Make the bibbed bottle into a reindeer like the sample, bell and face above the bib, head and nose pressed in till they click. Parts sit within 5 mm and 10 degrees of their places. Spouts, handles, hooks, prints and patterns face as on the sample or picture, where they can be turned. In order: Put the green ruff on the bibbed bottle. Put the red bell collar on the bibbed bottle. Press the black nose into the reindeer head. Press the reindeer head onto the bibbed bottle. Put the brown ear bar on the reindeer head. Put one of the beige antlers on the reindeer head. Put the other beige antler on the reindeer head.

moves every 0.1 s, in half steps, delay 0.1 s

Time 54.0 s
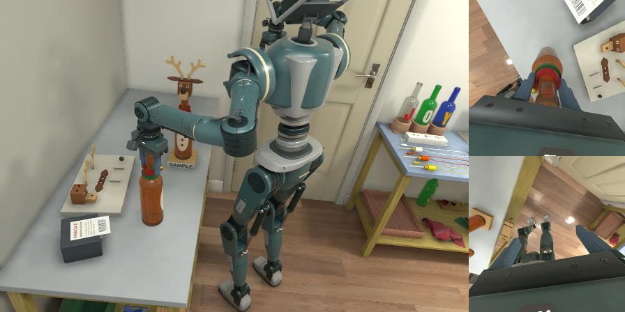C536 R559631626499600501576500565110e629587651 L457673464500600500417500556055e520609425

hold
L500488500
L500466500
L500438500
L500412500e504486498
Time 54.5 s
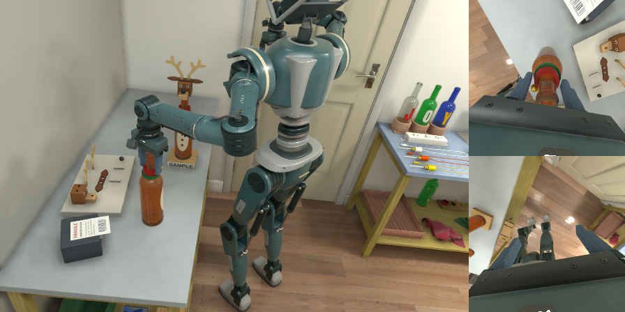C536 R559631626499600501576500565110e629587651 L457670464500600500417500556057e520608425

L493400510500504500500e488486499
L483400525500510500500e461488502
L469430547500514500500
L454476572500518500500
L446520584501522497475
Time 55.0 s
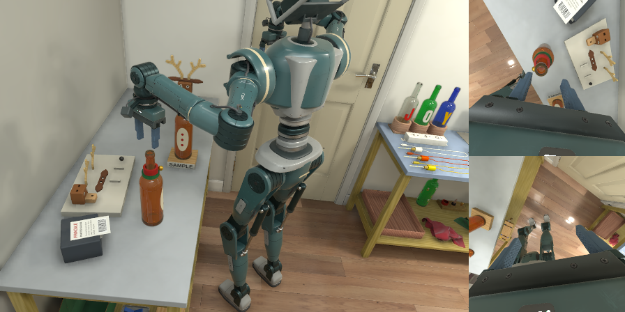C536 R559631626499600501576500565110e629587651 L454648469499600500420500560057e514604426

L445546587501524497500e395498531
L447560582500524500500e407504532
L451566580501526502500e412504538
L452568577501526502500e415502544
L453570575501528502500
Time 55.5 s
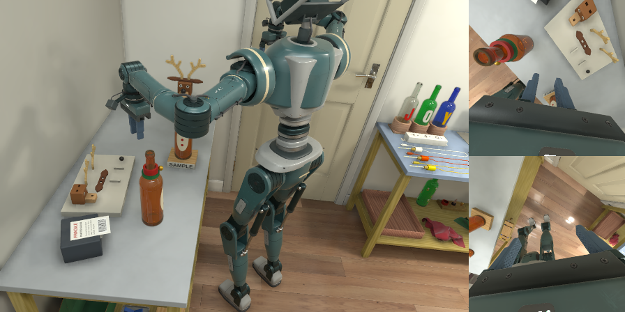C536 R559631626499600501576500565110e629587651 L439660492501600500437501577032e484603436

L452572573501528502500
L454574572500528500500
L454574572500528500500
L454576572501528502500
L455576569501528502500
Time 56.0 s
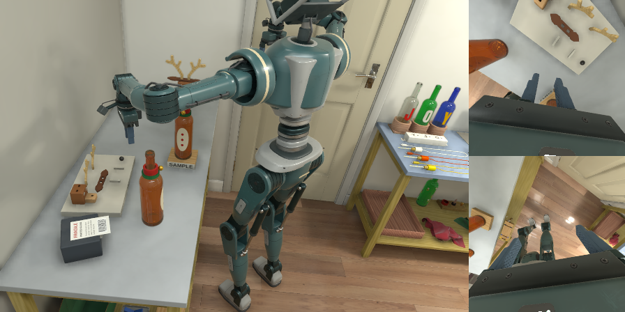C536 R559631626499600501576500565110e629587651 L428677509501600499455501590032e467604450

L455576569501526502500
L455576569501526502500
L457578568501524502500
L458580566500522500500e464530594
L460580560500520500500
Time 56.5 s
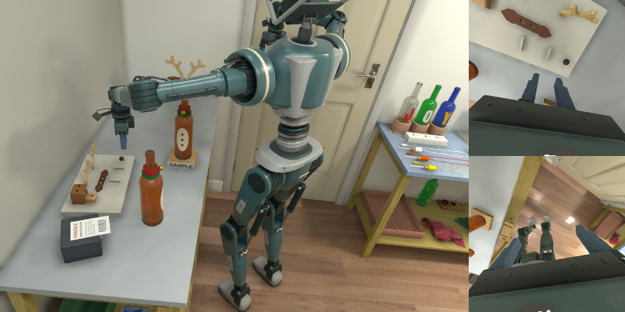C536 R559631626499600501576500565110e629587651 L416697527500600499478501597032e453611472

L467572548501516502500
L480560529501510502500
L491538513503506501500
L495518504
hold
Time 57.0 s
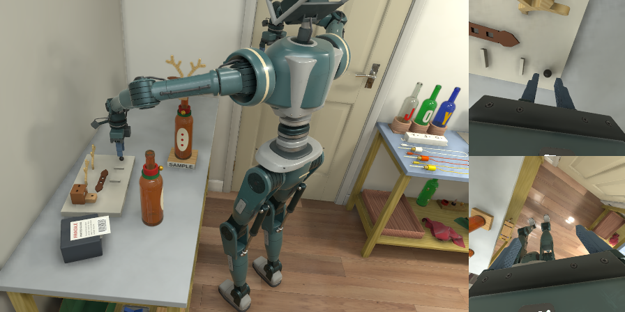C536 R559631626499600501576500565110e629587651 L409715538500600500490500600032e449620490

hold
hold
L500516500
L498534501
L498542501
L500534500
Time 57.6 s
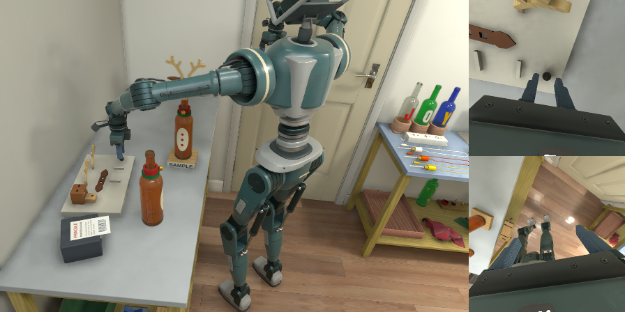C536 R559631626499600501576500565110e629587651 L409718538500600500490500600032e449622491

L500518500
L500506500
hold
L500500500500500500468
hold
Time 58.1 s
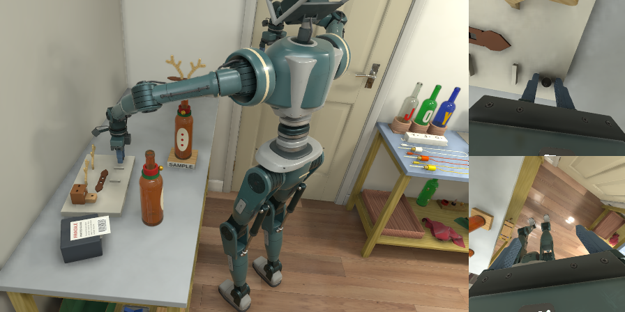C536 R559631626499600501576500565110e629587651 L409723538500600500490500600032e450624493

hold
hold
L500500500
hold
L500496500
L499478498
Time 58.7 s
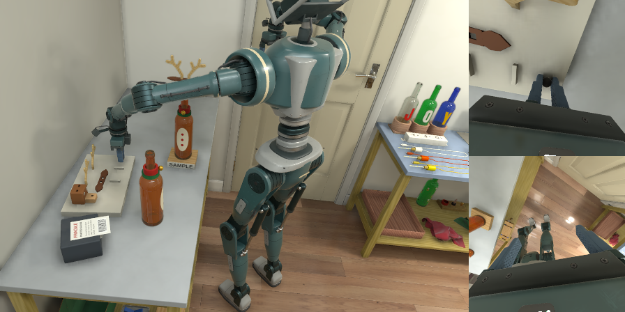C536 R559631626499600501576500565110e629587651 L409723538500600500490500600017e450624493

L501458493
L506448464
L511452429
L511470400
L509488390
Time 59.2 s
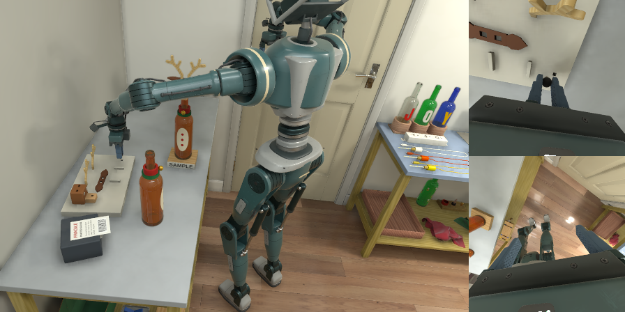C536 R559631626499600501576500565110e629587651 L410713531500600500490500600017e450618483

L503500388
L499502388
L492502387
L486502388
L476498392
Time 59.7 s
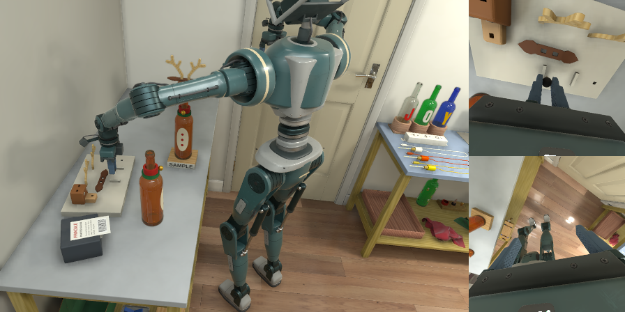C536 R559631626499600501576500565110e629587651 L410712499500600500490500600017e458612462

L472494401498500501500
L472492420
L478494444
L488498470
hold
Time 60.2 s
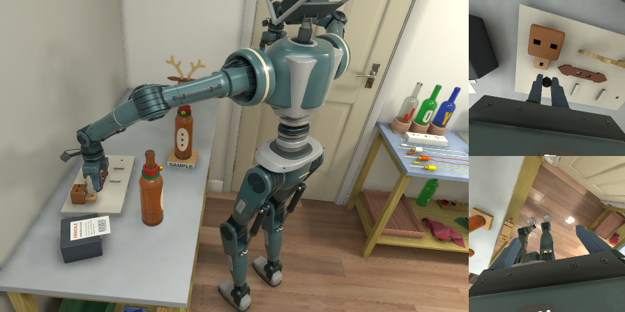C536 R559631626499600501576500565110e629587651 L404711479500600500490500600017e460610459

L498500501
hold
L498500501
L489504494
L477508489
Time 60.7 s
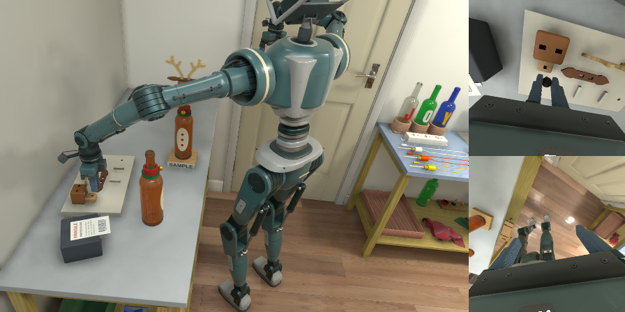C536 R559631626499600501576500565110e629587651 L404710478500600500490500600017e460610459

L477512489
L486514493
L496514495
L499514498
L500518500
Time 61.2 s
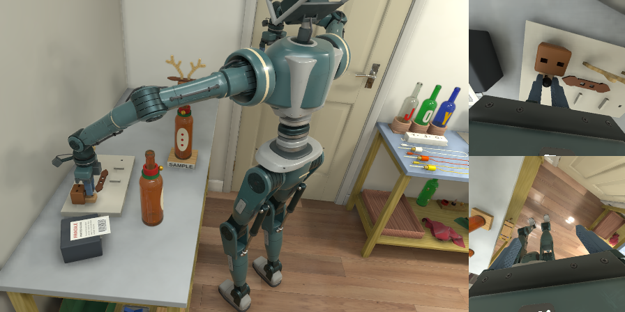C536 R559631626499600501576500565110e629587651 L400713476500600500490500600017e458614463

L500520500
L500516500
hold
L500502500
hold
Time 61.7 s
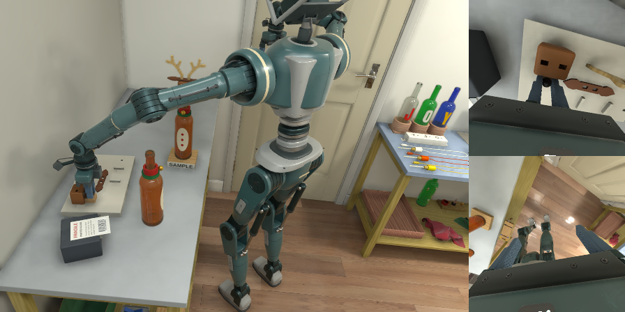C536 R559631626499600501576500565110e629587651 L400717476500600500490500600017e457615465

L500502500
L500510500e495502509
L500518500e491508515
L500526500e492512517
L500532500
hold
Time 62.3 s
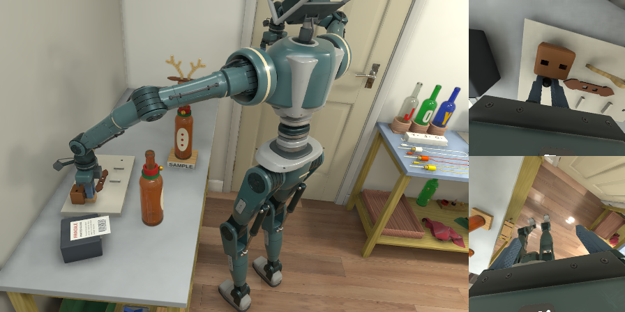C536 R560631627499600500576501565110e629587651 L400717476499600500490500599017e456616466

hold
L500522500
L500512500
L500502500
L500494500
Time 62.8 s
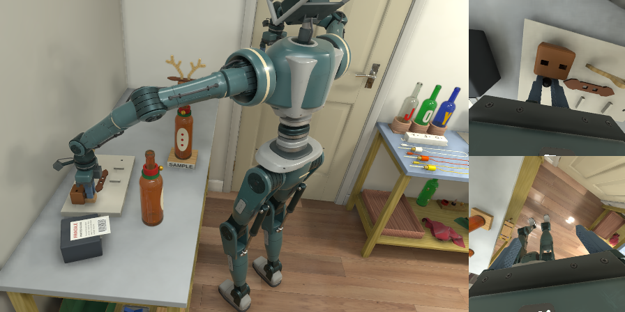C536 R560631626499600501576500565110e629588651 L400717476500600500490500600017e457615465

hold
L500494500
hold
hold
hold
L500502500
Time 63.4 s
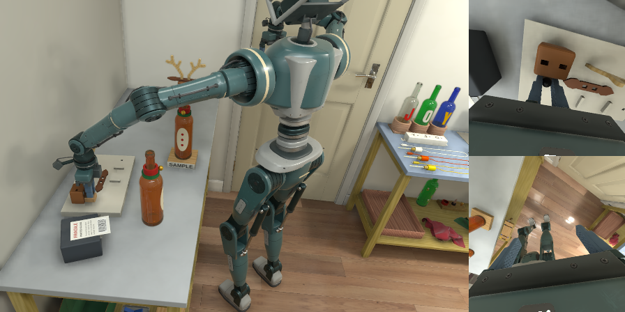C536 R559631626499600501576500565110e629587651 L400716476500600500490500600017e457614465

L500506500500500500540
L500506500500500500540
L500504500500500500540
L500500500500500500534
L500500500
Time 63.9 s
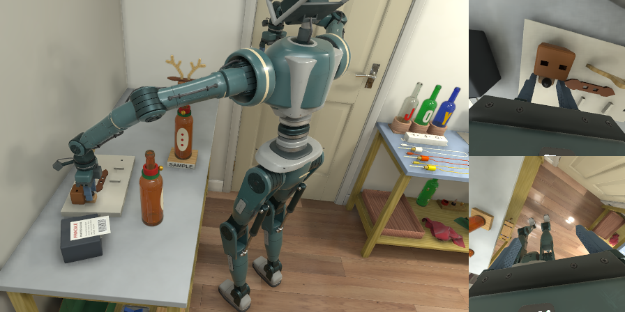C536 R559631626499600501576500565110e629587651 L400717476500600500490500600049e457615465

hold
hold
hold
L498500501
L488500499
L477498497
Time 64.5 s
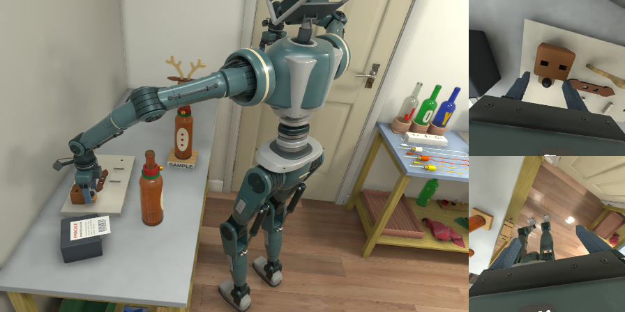C536 R559631626499600501576500565110e629587651 L399717476500600500490500600065e456615466

L466496498
L461496496
L464498494
L472498496
L484498499
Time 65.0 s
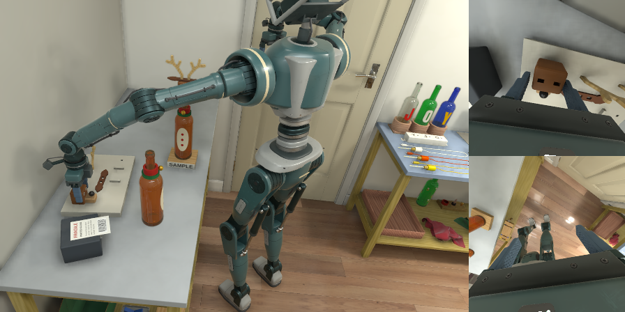C536 R559631626499600501576500565110e629587651 L392716475500600500490500600065e454620473

hold
hold
L500500500500500500460
L499500498500500500460
L500502500500500500460
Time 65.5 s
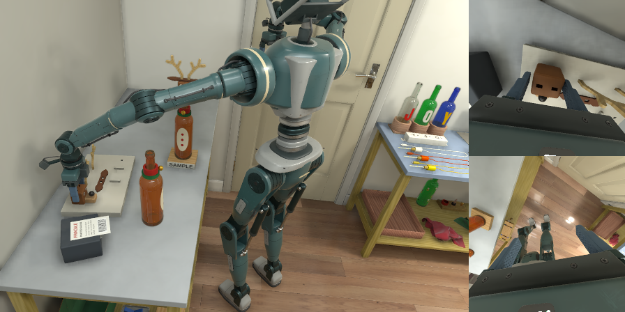C536 R559631626499600501576500565110e629587651 L390716475500600500490500600059e454622475

L500502500500500500460
L500498500500500500490
L500478500500500500490
L500452500500500500490
L512422501
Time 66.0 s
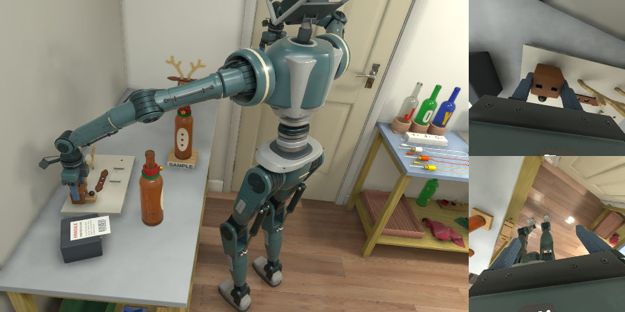C536 R559631626499600501576500565110e629587651 L390713475500600500490500600052e454618472

L528402503
L544394504
L554396506500498500500
L561402507
L567404507502498499500
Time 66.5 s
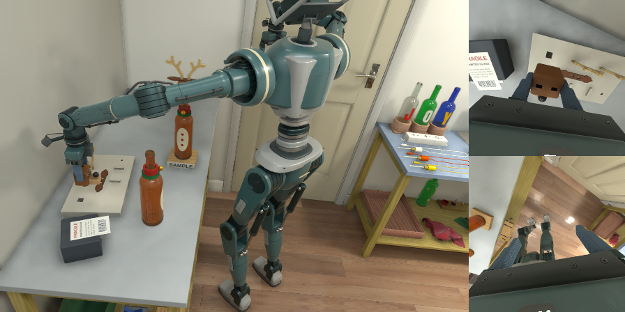C536 R559631626499600501576500565110e629587651 L398691476499600500490500599052e463606455

L571406505
L572408504501498497500
L574410503e559492455
L578412502501498497500e560498459
L580414501
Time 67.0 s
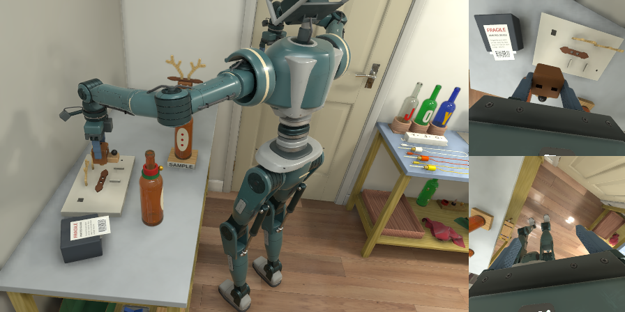C536 R559631626499600501576500565110e629587651 L416667476499600500488500599052e479601439

L581416500501498497500
L582418497501498497500
L585418494501498497500
L589422488501498497500
L590430480501498497500e577462480
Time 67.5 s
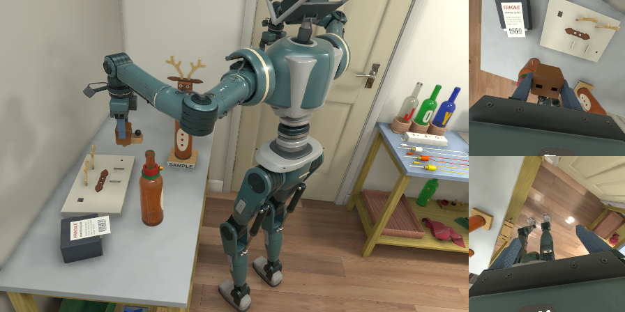C536 R559631626499600501576500565110e629587651 L439643475499600500486500599052e499600429

L590440470e591452482
L586452462
L567474458501500497500
L541496461
L518504476
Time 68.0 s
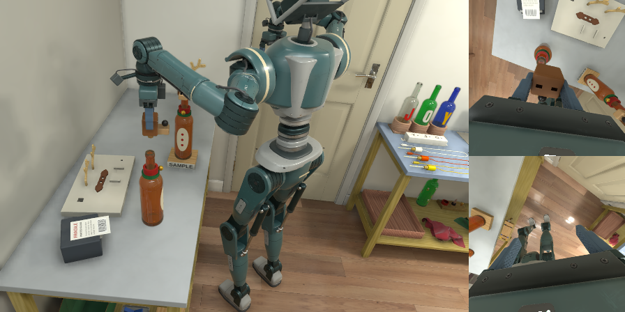C536 R560631626499600501576500565110e629587651 L458632467499600500485500599052e518594426

L506502493
hold
hold
L493514499
L487530500
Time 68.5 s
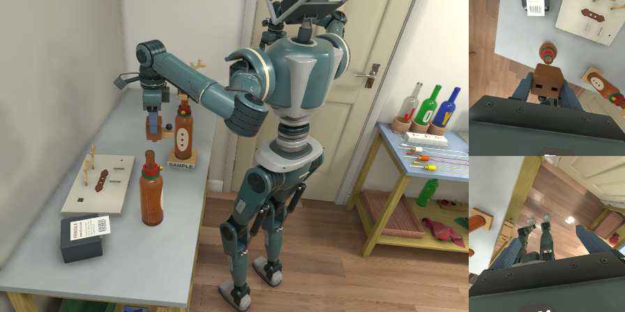C536 R559631626499600501576500565110e629587651 L461633464500600500485500599052e522594426

L482538499
L484536499498500501500e488512499
L490528498
L496520500
L498516501
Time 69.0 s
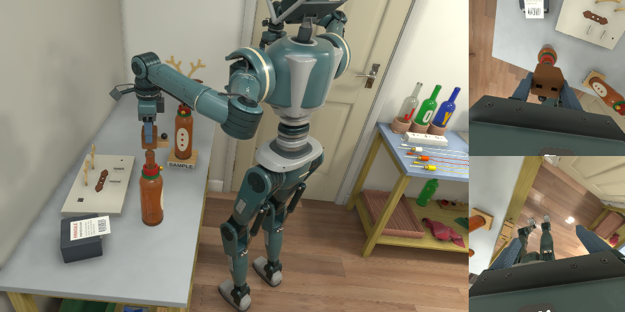C536 R559631626499600501576500565110e629587651 L457641464500600499485501599052e520596426

L500514500
L500516500
L500520500
L500522500
L500520500
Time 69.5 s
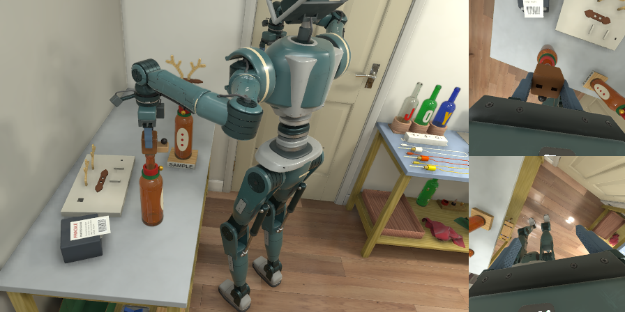C536 R559631626499600501576500565110e629587651 L457647464500600499485501599052e520597425

L502512499
hold
hold
hold
L500512500
L500518500
